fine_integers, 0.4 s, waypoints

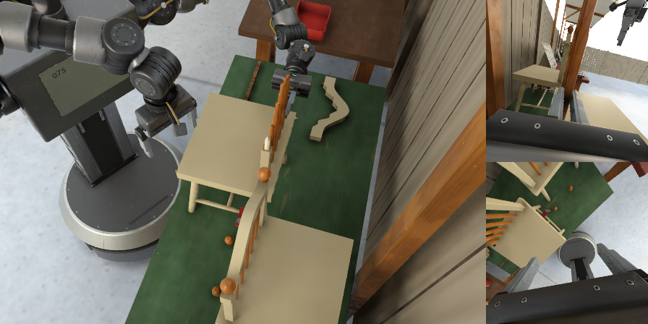R 456 30 533, 0 0 -100, 0 -100 0, 110. L 485 373 366, 52 -85 1, -85 -52 0, 13. Base. Camera 981 -229 1375, -38 34 -86, 66 75 1
45570,3019,53345,31410,7,-13,11000,48460,37251,36645,15948,-8928,16088,1265,0,0,0

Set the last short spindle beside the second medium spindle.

45562,3018,53382,31413,7,-5,11000,48534,37211,36524,15954,-8926,16088,3365,0,-4,-1
